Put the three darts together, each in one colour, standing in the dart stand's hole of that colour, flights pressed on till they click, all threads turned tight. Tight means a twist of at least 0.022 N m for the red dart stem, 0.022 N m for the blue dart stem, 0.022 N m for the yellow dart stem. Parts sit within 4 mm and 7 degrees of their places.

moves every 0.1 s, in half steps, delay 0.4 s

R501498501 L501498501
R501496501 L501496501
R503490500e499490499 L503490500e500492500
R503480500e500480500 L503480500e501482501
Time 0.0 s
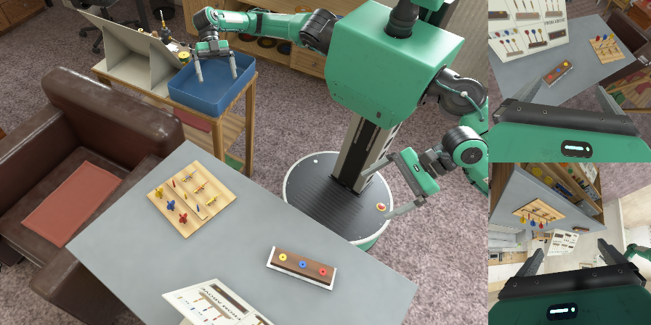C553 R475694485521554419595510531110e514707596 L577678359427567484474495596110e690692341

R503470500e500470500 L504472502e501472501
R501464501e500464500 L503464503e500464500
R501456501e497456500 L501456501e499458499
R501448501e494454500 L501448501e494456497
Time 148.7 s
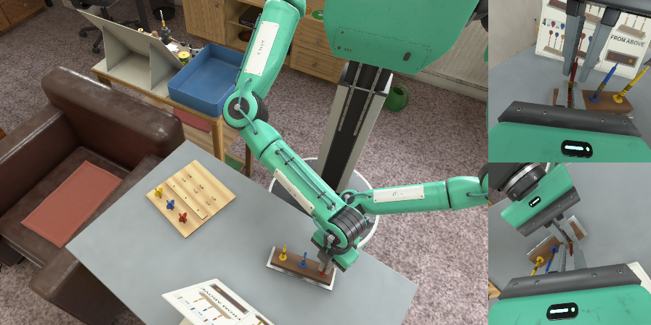C553 R553728335500600500585500447015e499655408 L553736331454526415412500548008e655671365

R501498501500436500500
R497498500500476500500
hold
R499498501500508500500
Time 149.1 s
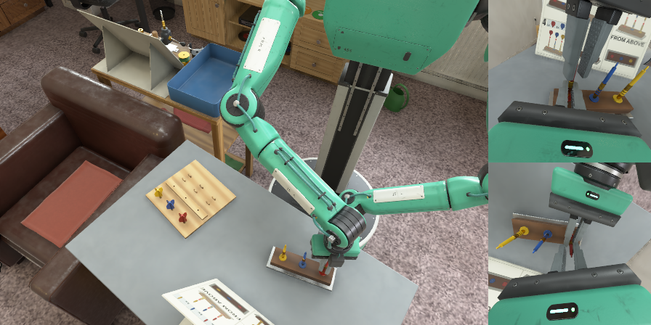C553 R554728336500600500599500515006e497650405 L552736331454526415412500548008e655672365

R499498501500546500500
R499498501500586500500
R497498503500604500500
R496498502500608500500
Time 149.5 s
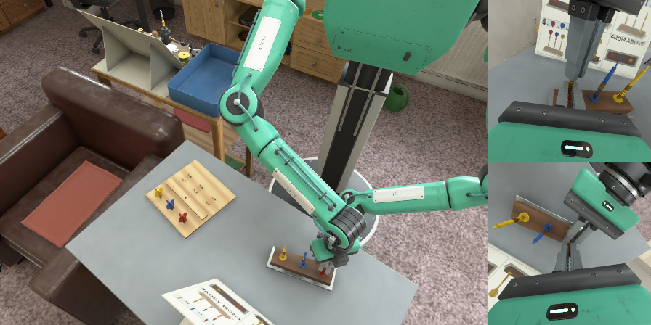C553 R554728335500600500597500524005e497649405 L552736331454526415412500548008e655672365

R496500502500608500500
R496500502501608501500
R495500503501608501500e512518508
R495500503500608500500
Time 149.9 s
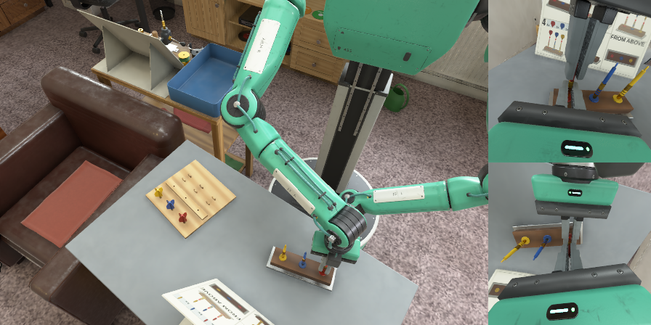C553 R554728335500600500590500456005e498654408 L552736331454526415412500548008e655671365

R495500503501608501500
R493500505503608500500
R493500505503608500500
R493500505501606501500
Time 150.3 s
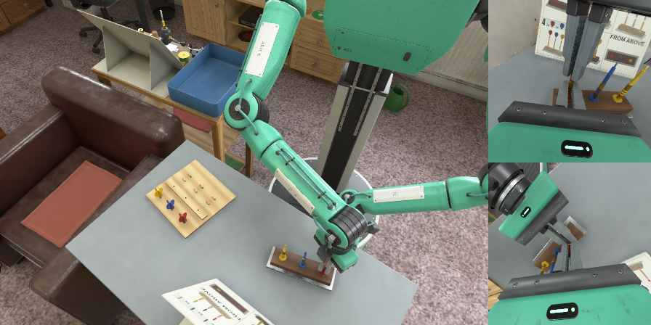C553 R554728335500600499532499405005e500659410 L552736331454526415412500548008e655672365

R493500505501608501500
R495500506503608500500
R493500507503608500500
R493500507503608500500e525520511
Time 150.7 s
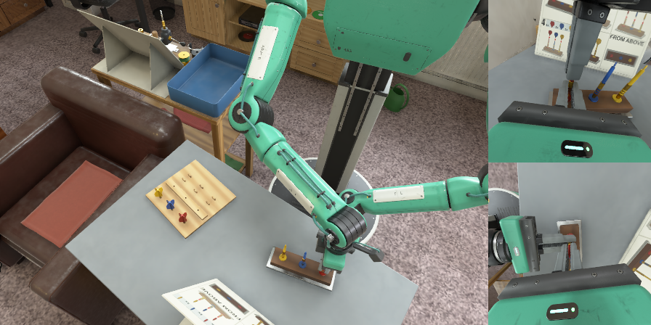C553 R554728335501600499455500411005e504665413 L552736331454526415412500548008e655672365

R493500507503608500500e526518510
R496500507503608500500e530520511
R496502507503608500500e533522511
R496502507503608500500
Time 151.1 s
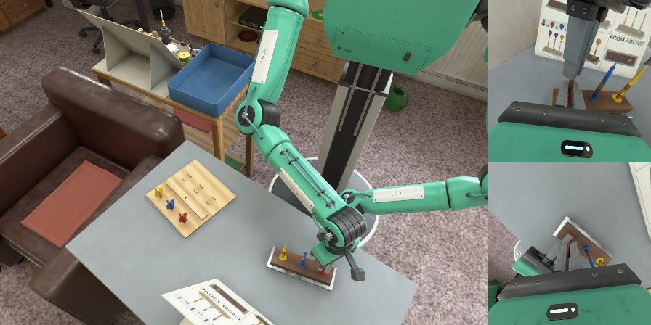C553 R554728335501600499402500480005e508670417 L552735331454525415412501548008e655672365

R496500507503608500500
R498500506503608500500
R496500504503608500500
R496502504500600500500
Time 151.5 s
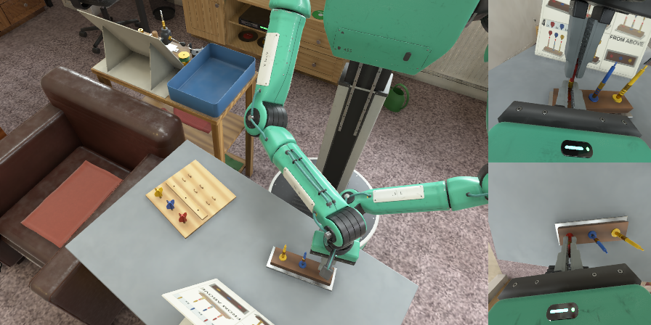C553 R554728335500600499417501556005e515675420 L552736331454526415412500548008e655672365

R495502506500564500500
hold
R498500506501506501500
hold
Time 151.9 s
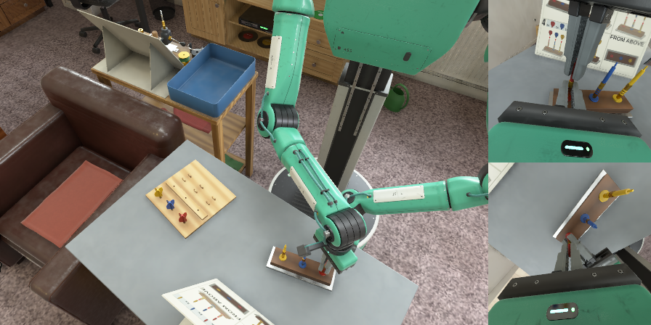C553 R554728335500600499475501597005e524679423 L553736331454526415412500548008e655672365

hold
R498500506501500501517 L503498500500498500518
hold
hold
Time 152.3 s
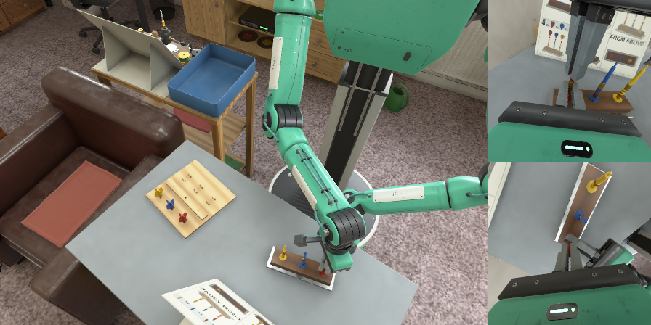C553 R554728335500600499480501598005e525680424 L552736331454526415412500548008e655672365

hold
hold
hold
hold
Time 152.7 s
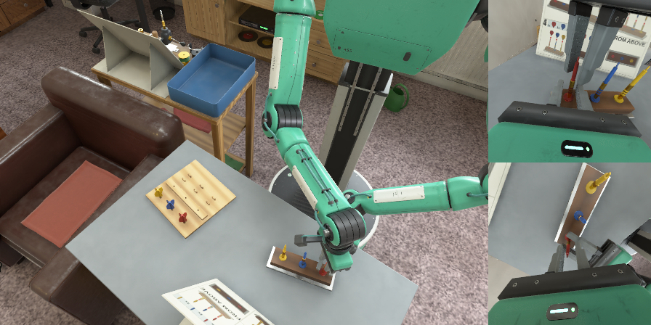C553 R554729335500600500480500598022e525680424 L553736331454526415412500547026e656672365

hold
L496498504
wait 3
R499480501e491494492 L507496514
R496460504e485492492 L510494528
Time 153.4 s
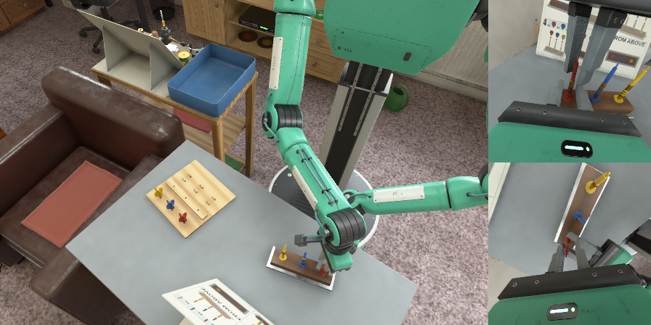C553 R554729335500600500480500598022e525680424 L552736331454526415412500547026e655672365

R484436512499498501500 L503492542
R467426525497496500505 L486492552
R433448542496490502500 L460496545e462512512
R402482560495484506507 L442498532
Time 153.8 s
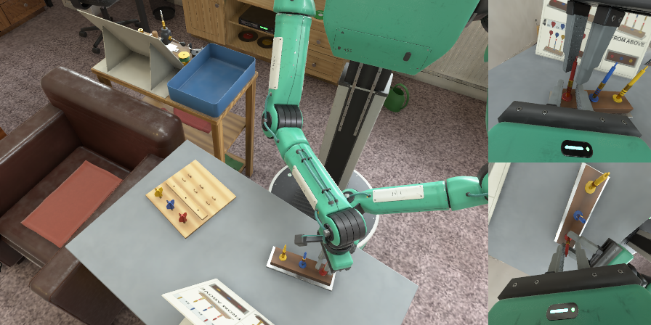C553 R553725335499600500480500598022e524679423 L554735333454526415412500547026e656672366

R385502567495482506500 L447498517
R382504564496482507503 L468500512
R385502561495482509500e409500569 L486498507
R388504561495482509504e408494574
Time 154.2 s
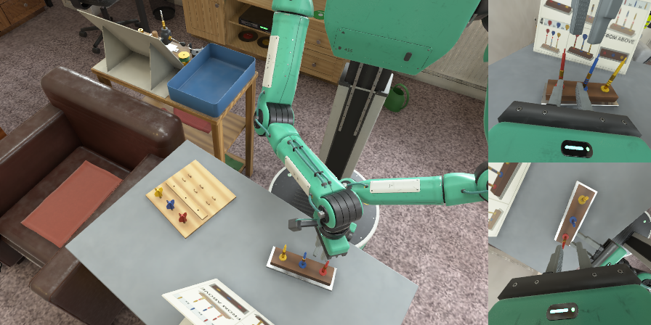C553 R543714342498600497474502597030e512682431 L548735342454525415412500547026e650675369

R387506558496482507500e415490575
R386508559496482507504e421484577
R385508558493482507500
R386512557495482509500
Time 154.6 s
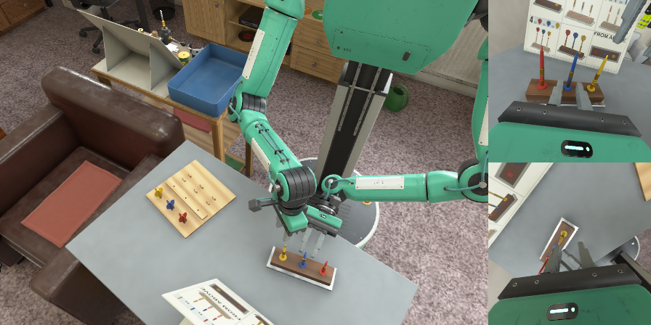C553 R515715357493599492459505591037e492683447 L542735343455526415412500547026e646676370

R387514558495482509500
R389518556495484509503
R389522556496484507500
R389524556498482509500
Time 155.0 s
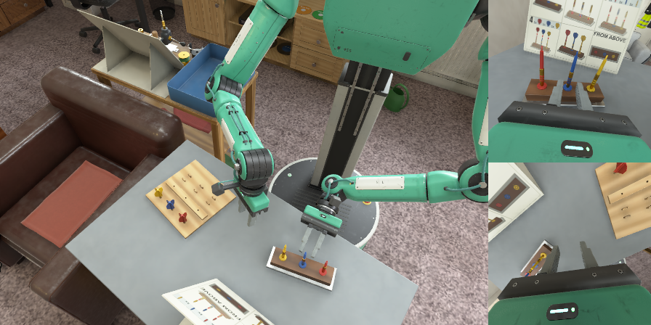C553 R493717367490599487448506585041e476679465 L542735343454526415412500547026e646676370

R389526556496482510500e453454571
R391528556495484512503
R391528556495484509500
R394530556495482509500
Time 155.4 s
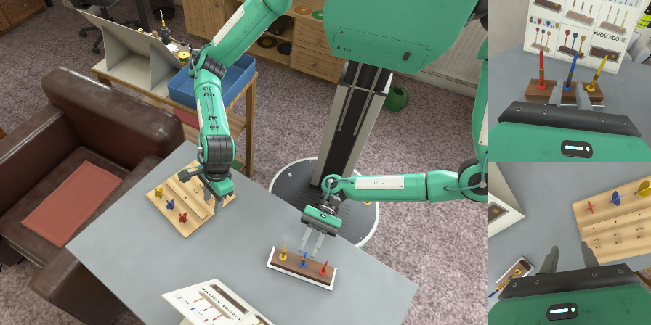C553 R468722379486597482437505578044e465671483 L542735344454526415412500547026e646676370

R402528550496484510500
R416524543498488509500
R441514531498492506500 L503500500
R464508519499494504500
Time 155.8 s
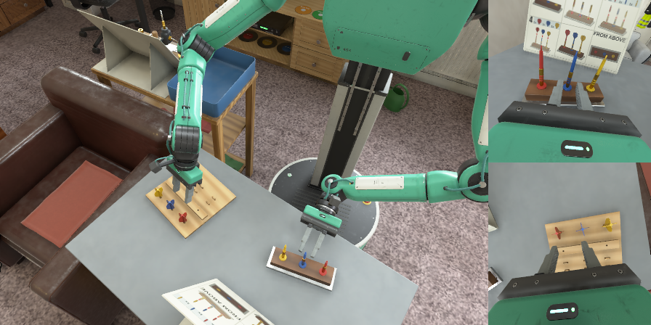C553 R444729391482596477427503569047e457662497 L542735344454526415412500547026e646676370

R485502511
hold
hold
hold
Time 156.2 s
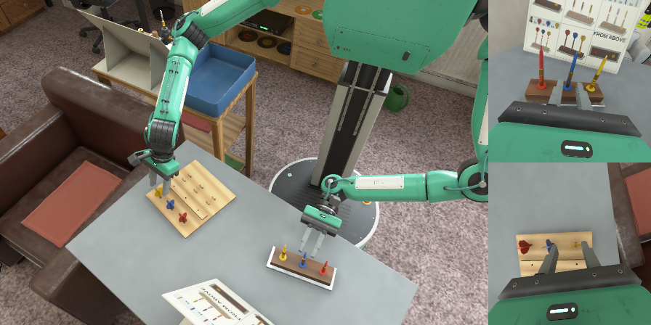C553 R426734400480594474421500562047e455657502 L542735343454526415412500547026e646676370

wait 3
R506496500 L506498500
hold
hold
R503498500
hold
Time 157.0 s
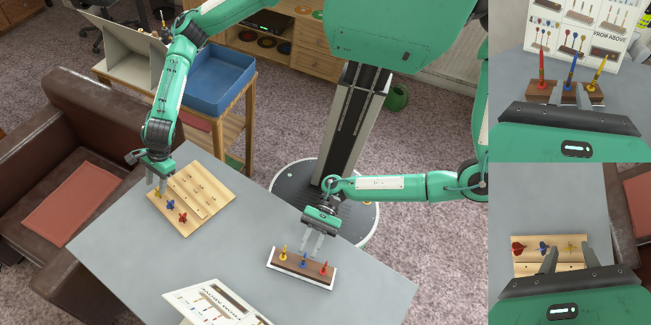C553 R426734400479594474421500561047e455657502 L542735343454526415412500547026e646676370

R503500500
R501512501499500501500
R501526501
R501530501
R503526500
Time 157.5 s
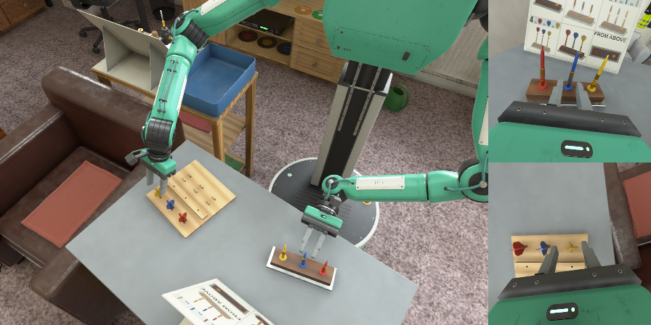C553 R426734400479594474421500561047e455657502 L542735343454526415412500547026e647676370

R503516500
hold
hold
hold
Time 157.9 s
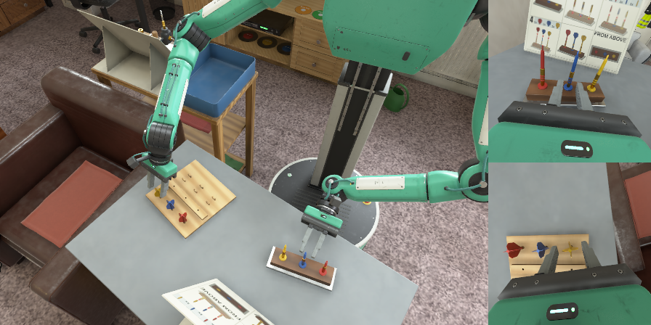C553 R426740400479594473421500561047e457660501 L542735343454526415412500547026e647676370

hold
R502502504500502500500
R502506504
R503506503
R501504501
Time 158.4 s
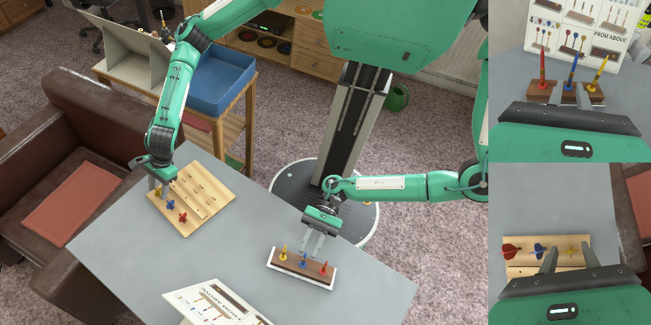C553 R426741399479594473421500562047e457661501 L542735343454526415412500547026e647676370

hold
R503498500
R504498501500500500476
hold
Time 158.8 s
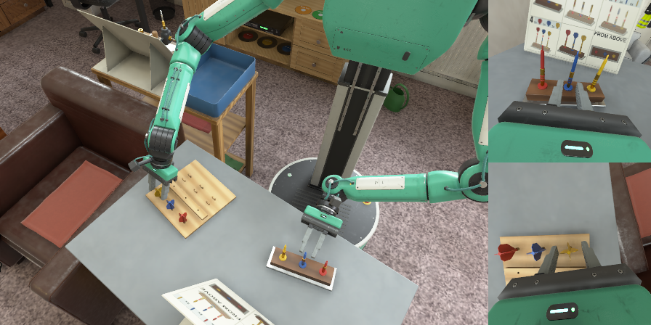C553 R426743400479594473422500562047e457661501 L542735343454526415412500547026e647676370

hold
hold
R503496500
R503492500
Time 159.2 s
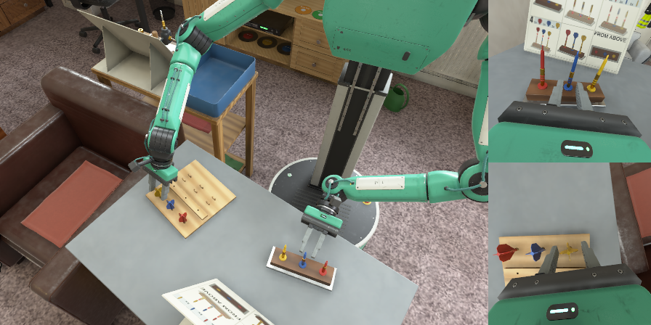C553 R426743400479594473422500562033e458661500 L542735343454526415412500547026e647676370

R503488500
R501484501
R501482501
R501480501
R501480501
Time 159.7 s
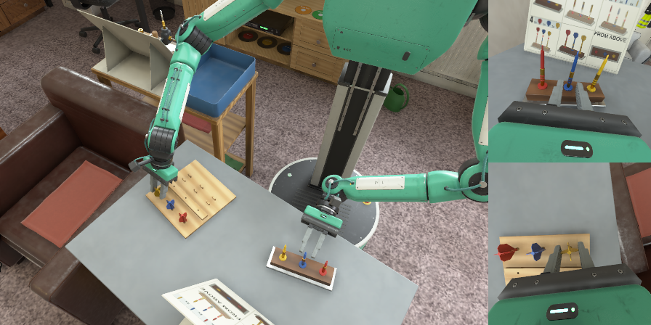C553 R426742400479594474422500562033e457661501 L542735343454526415412500547026e647676370

R503486503
hold
hold
hold
